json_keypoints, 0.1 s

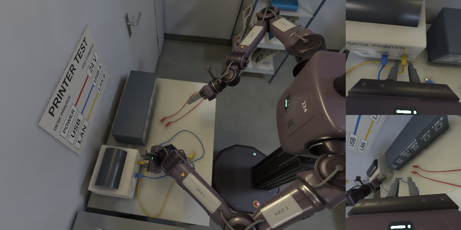R 486 -117 195, 74 32 -59, -19 -74 -64, 23. L 656 173 76, 58 0 -81, 1 -100 0, 26. Base. Camera 491 409 1027, 7 -47 -88, -99 -15 0
{"right": {"points": [397.1, -154.9, 266.0, 490.6, -101.2, 209.2, 482.3, -132.8, 181.6]}, "left": {"points": [586.2, 173.1, 173.1, 656.3, 150.6, 75.6, 656.0, 196.3, 75.5]}, "base": [0.0, 0.0, 0.000]}

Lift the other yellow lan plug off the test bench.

{"right": {"points": [396.4, -154.6, 266.4, 489.9, -101.0, 209.6, 481.6, -132.7, 182.0]}, "left": {"points": [567.2, 174.2, 201.4, 636.6, 149.8, 103.8, 637.5, 195.6, 103.8]}, "base": [0.1, 0.0, 0.000]}
